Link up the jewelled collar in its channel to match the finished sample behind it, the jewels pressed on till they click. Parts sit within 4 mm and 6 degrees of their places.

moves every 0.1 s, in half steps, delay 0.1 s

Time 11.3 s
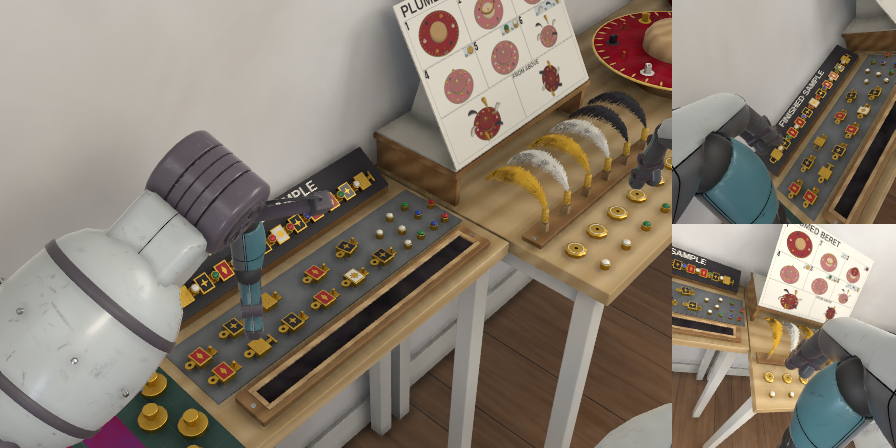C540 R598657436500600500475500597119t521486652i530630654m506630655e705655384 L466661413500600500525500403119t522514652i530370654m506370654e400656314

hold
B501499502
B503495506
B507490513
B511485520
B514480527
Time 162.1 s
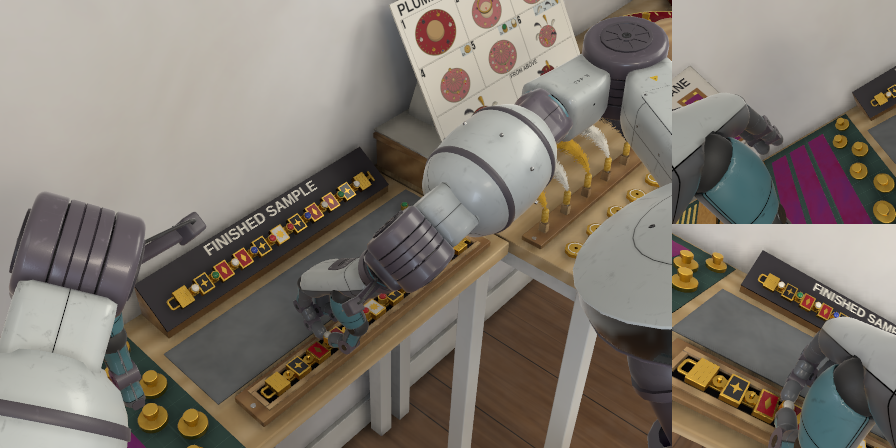C540 R488720444492599493430500572000t524542633i527570636m509555579e599647502 L431654380500600500573500432119t522514652i530370654m506370654e437655262

R498514508500502500500t500502499i500498499
R499514504t500499500i500501500
hold
R501504498t500499500i500501500
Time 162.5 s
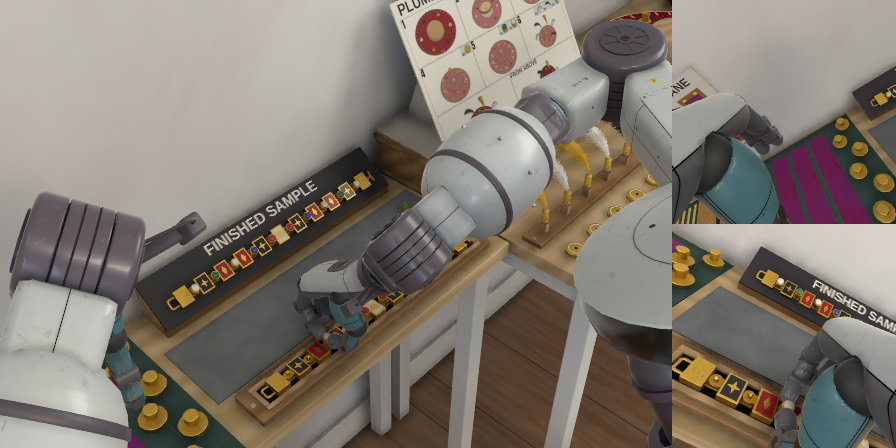C540 R488722446492599493431500572001t524542633i527571636m509555579e599648503 L431654380500600500573500432119t522514652i530370654m506370654e437655262

Rt500499500i500501500
Rt500497500i499503500
Rt500493500i499509499m500499504
Ri499509499m500499508
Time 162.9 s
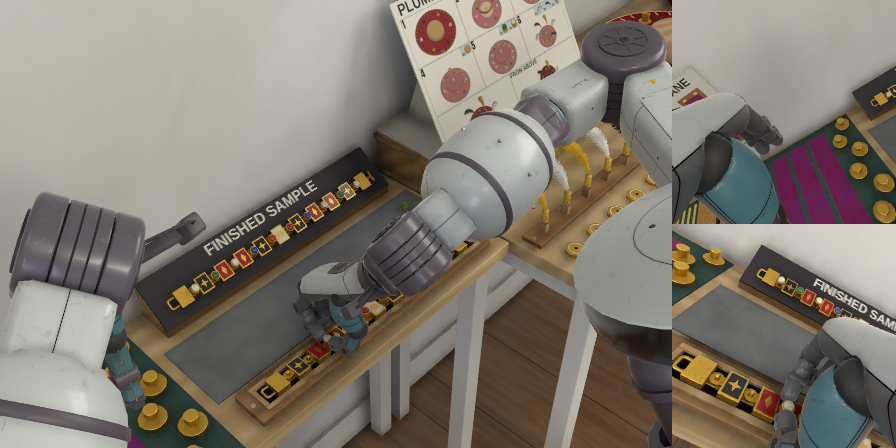C540 R488723445492599493431500572003t524540633i527572636m509555579e599648503 L431654380500600500573500432119t522514652i530370654m506370654e437655262

Rt500497500i499506499m500498509
Rm500500508
R499494502t500501500m500500506
R501484502t500501500m500501504
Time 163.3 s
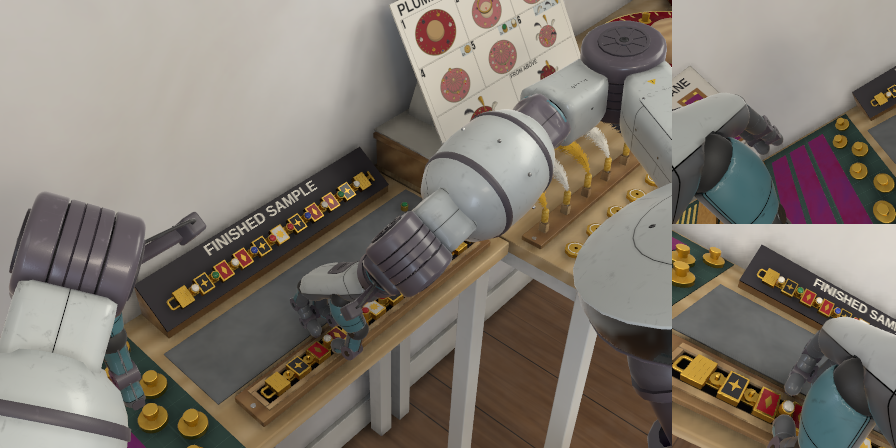C540 R488723445492599493431500572012t524534633i526581635m509554587e599648503 L431654380500600500573500432119t522514652i530370654m506370654e437655262

R498478506m500500503
R493480513
R485488519m500500501
R482498520
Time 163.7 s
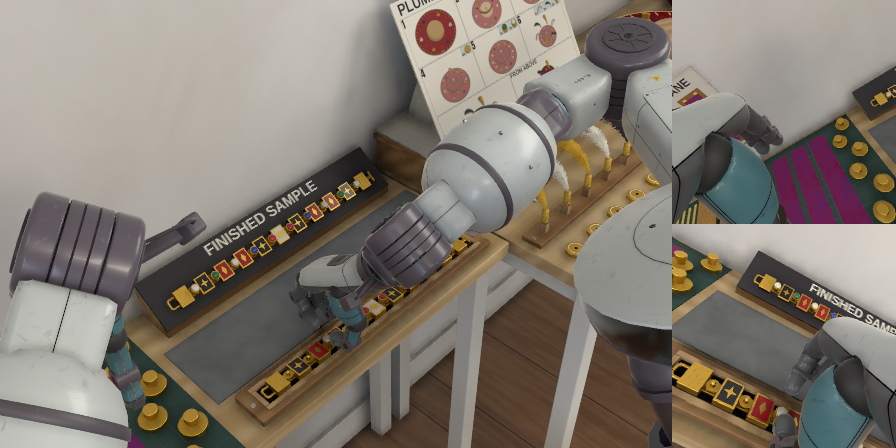C540 R488719447492599493431500572012t524536633i526581635m509554593e599647503 L431654380500600500573500432119t522514652i530370654m506370654e437655262

R486508515
R494518507
R500522500
R505526497
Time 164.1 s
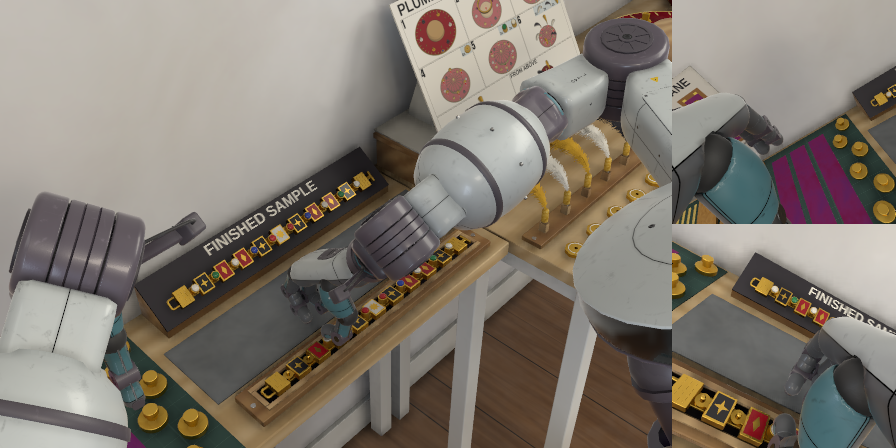C540 R485720449492599493431500572011t524536633i526581635m509554593e599647503 L431654380500600500573500432119t522514652i530370654m506370654e437655262

R502528499
R502526501
Rt500496505
R499522502502500501500t500495505
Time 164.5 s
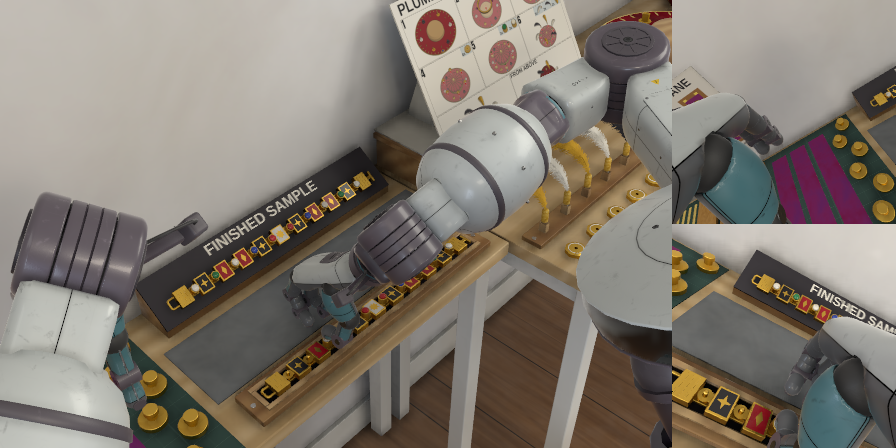C540 R485721449492599493431500572009t524539629i526581635m509554593e599649503 L431654380500600500573500432119t522514652i530370654m506370654e437655262

Rt499494506
Rt499494506
R500520500t499494507
R500508500t499493507e496494499
R501492502t499493507
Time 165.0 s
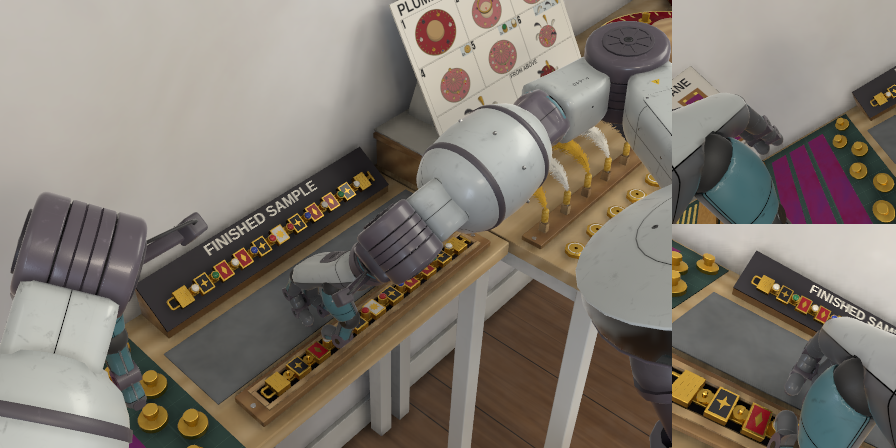C540 R485721449492599493431500572009t524538631i526581635m509554593e599649503 L431654380500600500573500432119t522514652i530370654m506370654e437655262

R507480512502502499500t499492506
R518472527505506497500t499493504
R533468556508514494500t500500499
R544474582509520490500t501504496e547476502
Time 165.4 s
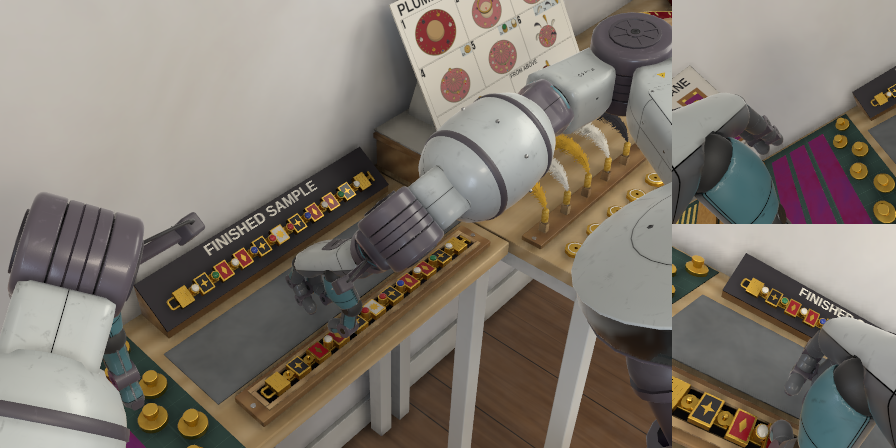C540 R487716453493600495433499574017t523530638i526581635m509554593e601645503 L431654380500600500573500432119t522514652i530370654m506370654e437655263

R553486605510524486500t501505496e553478502 Le499502502
R556496614510526484500e551482501
R557496619510528484500
R560502615509528482500
